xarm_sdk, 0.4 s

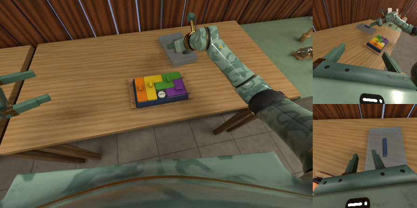R 682 -133 105, 70 39 -60, 48 -88 0, 40. L 390 327 211, 60 -75 -29, -78 -63 0, 110. Base. Camera 140 -5 511, 47 -4 -88, -8 -100 0
right.set_servo_cartesian([682.4, -133.2, 105.4, 180.0, -53.2, 28.9])
right.set_gripper_position(312)
left.set_servo_cartesian([390.4, 327.3, 211.5, -179.5, -73.4, -51.5])
left.set_gripper_position(850)
base.move(0.0, 0.0, 0.0)

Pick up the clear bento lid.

right.set_servo_cartesian([732.6, -174.5, 97.1, 179.8, -52.9, 16.0])
